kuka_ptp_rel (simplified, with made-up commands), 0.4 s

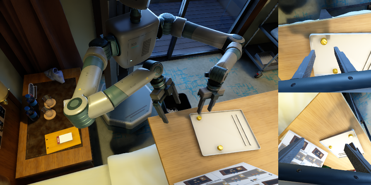R joints 102 42 -78 133 76 -87 71, 558 -114 987, 55 21 -81, -36 93 0, 124. L joints 93 33 -83 107 83 -88 54, 632 109 881, 24 -9 -97, 34 94 0, 58. Torso joints 546. Base. Camera 764 -551 1769, -41 38 -83, 58 81 9

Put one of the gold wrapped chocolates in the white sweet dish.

L: PTP_REL {A1 -0.30, A2 -0.01, A3 -0.15, A4 -0.04, A5 -0.31, A6 0.21, A7 -0.03}
